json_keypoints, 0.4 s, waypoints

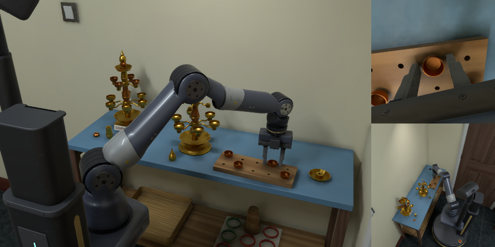R 454 -448 37, 0 0 -100, 11 -99 0, 44. Base. Camera -704 -574 774, 83 33 -46, 36 -93 -1
{"arm": {"points": [454.0, -448.6, 157.1, 450.7, -416.5, 37.2, 457.9, -480.1, 37.1]}, "base": [0.0, 0.0, 0.000]}

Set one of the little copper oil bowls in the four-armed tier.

{"arm": {"points": [454.2, -448.9, 157.3, 453.2, -436.8, 37.3, 455.9, -460.6, 37.3]}, "base": [0.4, -0.5, 0.000]}
